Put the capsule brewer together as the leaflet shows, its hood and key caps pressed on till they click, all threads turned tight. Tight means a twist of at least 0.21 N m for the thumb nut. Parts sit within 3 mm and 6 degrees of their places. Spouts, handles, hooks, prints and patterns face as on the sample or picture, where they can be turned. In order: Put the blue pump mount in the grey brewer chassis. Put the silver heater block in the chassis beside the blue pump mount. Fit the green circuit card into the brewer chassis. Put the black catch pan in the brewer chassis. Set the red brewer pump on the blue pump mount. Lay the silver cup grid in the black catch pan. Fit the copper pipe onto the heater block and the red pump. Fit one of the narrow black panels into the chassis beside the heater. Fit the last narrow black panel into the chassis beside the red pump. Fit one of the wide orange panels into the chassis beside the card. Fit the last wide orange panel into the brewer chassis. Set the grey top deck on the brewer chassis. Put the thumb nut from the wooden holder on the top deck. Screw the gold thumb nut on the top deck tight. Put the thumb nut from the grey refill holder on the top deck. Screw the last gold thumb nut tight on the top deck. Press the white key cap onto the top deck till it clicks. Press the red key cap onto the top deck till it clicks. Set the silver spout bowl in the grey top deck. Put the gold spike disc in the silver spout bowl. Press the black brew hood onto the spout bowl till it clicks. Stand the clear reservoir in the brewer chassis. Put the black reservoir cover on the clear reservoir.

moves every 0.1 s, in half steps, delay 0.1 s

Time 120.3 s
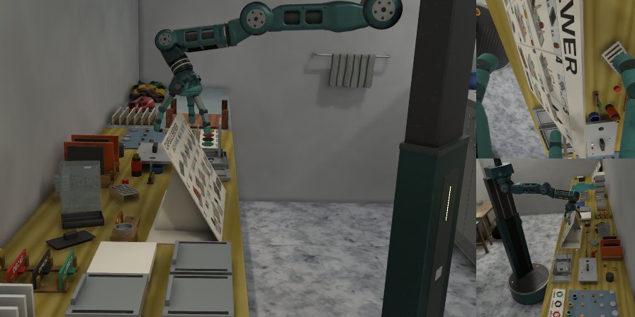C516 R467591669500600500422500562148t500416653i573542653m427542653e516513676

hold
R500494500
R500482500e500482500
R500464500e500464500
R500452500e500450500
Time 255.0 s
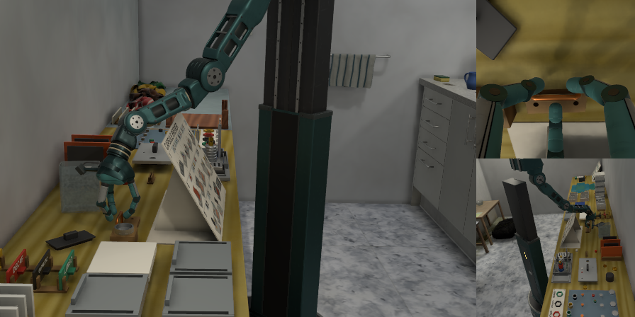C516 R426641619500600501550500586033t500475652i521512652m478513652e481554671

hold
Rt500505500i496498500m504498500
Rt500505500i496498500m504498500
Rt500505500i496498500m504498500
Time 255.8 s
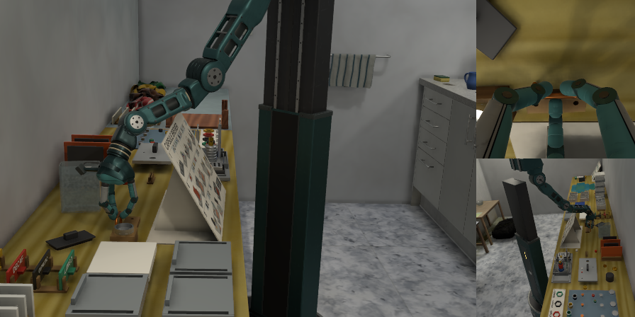C516 R426641619500600501550500586013t500487652i513507653m486508653e481554671

Rt500499500i495497500m500500499
Rm500500499
Ri494497499
Ri494497499
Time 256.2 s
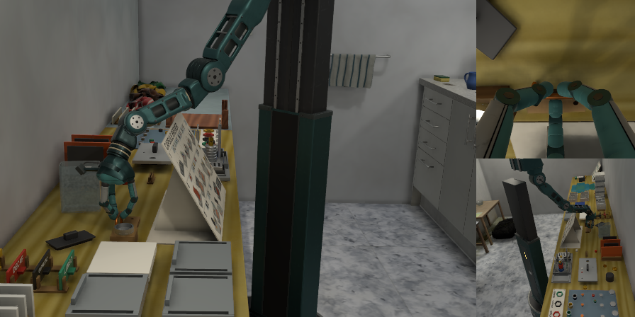C516 R426641619500600501550500586010t500487653i509505653m485508653e481554671

Rt500505498i495497496m506497497
Rt500509496i491495493m511494494
Rt500511495i487493491m515491492
hold
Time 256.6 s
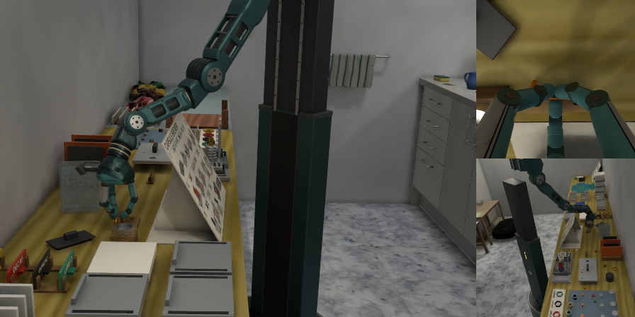C516 R426641619500600501550500586005t500491651i506503651m486508652e481554671

hold
R500482500
R499466503
R494452514499494498500
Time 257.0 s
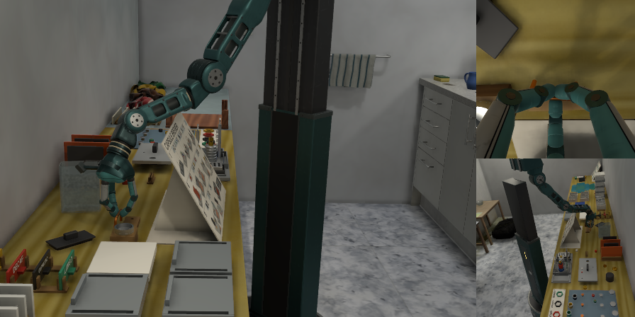C516 R426639619500600501550500586004t500492651i505503651m486508652e482554671

R490446528500486494500
R487440550502476493500
R483438571504470492500
R481442584504464492500
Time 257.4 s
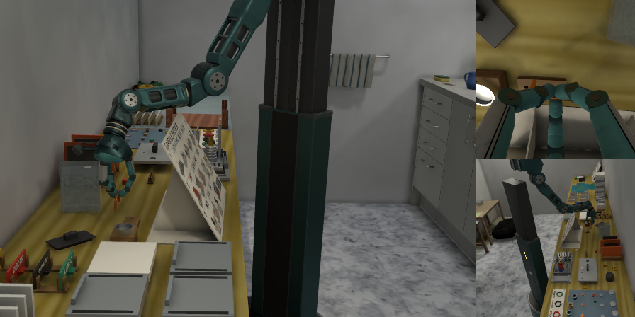C516 R424627627503600501539498592004t500492651i505503651m486508652e484557677

R479448591504462494500
R475454594503460495500
R471460593503460495500
R462464592503460497500
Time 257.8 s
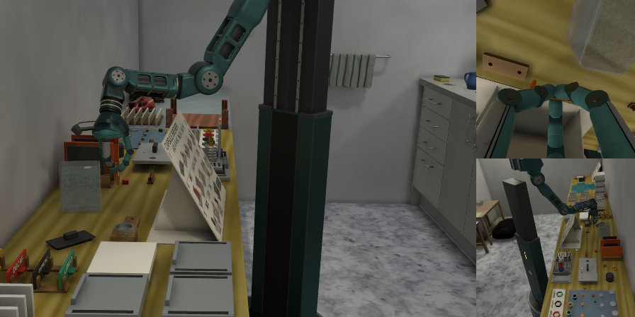C516 R419616647505600504511495599004t500492651i505503651m486508652e480558685

R458468593501460497500
R454472592501460497500
R451474591503460497500
R451474591504462499500
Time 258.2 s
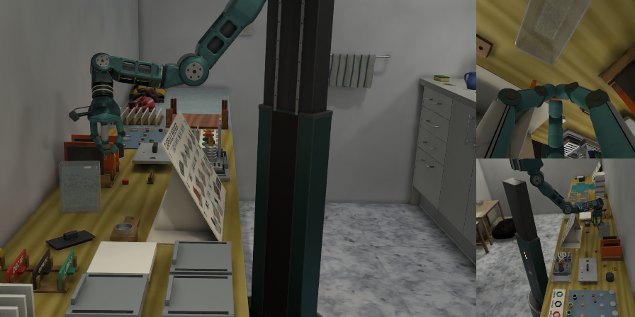C516 R410609667505600507481494598004t500492651i505503651m486508652e470553691

R451476591503462501500
R454478592503460501500
R454478592505460503500
R456480594506460504500
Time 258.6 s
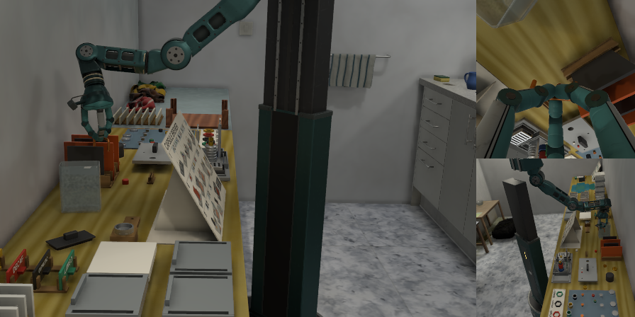C516 R399604687502600510454492588004t500492651i505503651m486508652e457542698

R460482597506460506500
R466486599509460508500
R471490600510458512500
R478494602511454513500
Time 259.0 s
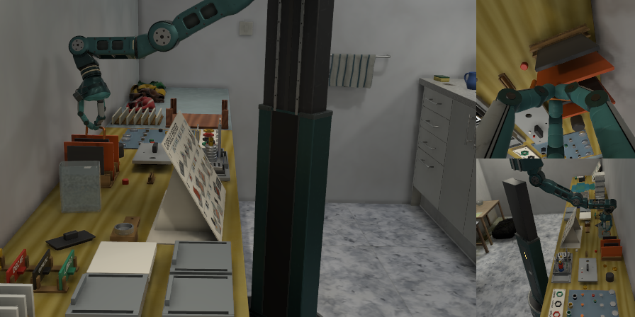C516 R391601708494599514431485570004t500492651i505503651m486508652e448530706

R485498604512452511500
R496500604511448507500
R508504603508446504500
R523510598506446498500
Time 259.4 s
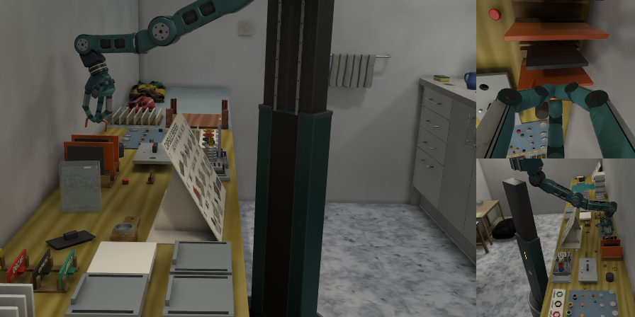C516 R388600731481597516411476539004t500492651i505503651m486508652e447526715

R539520590504446492500
R553528580502444487500
R565534572501444485500
R574536562500446485500
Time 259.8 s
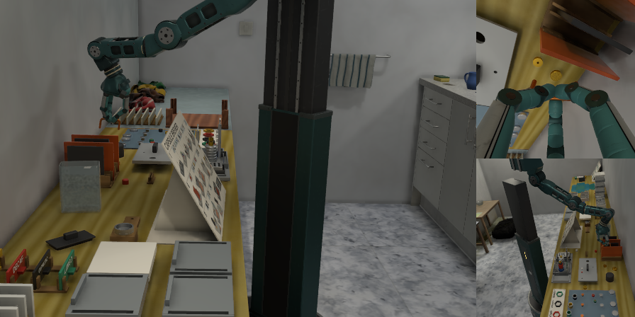C516 R398605750482598510402482500004t500492651i505503651m486508652e451530723

R581536556500448487500
R587528550501450491500
R594518544502452493500
R601508533502456493500
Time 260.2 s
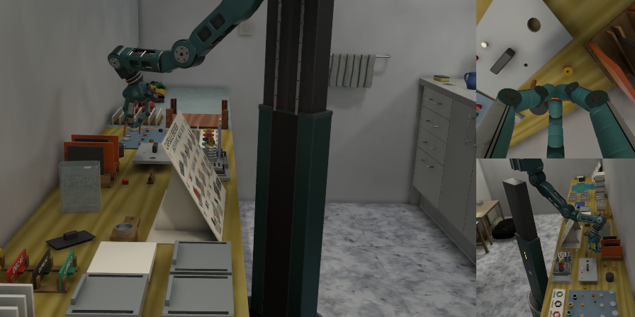C516 R416612762487599504408489463004t500492651i505503651m486508652e464544726

R603498526502462493500
R603490520503466495500
R602486516501468496500
R603484513501470496500
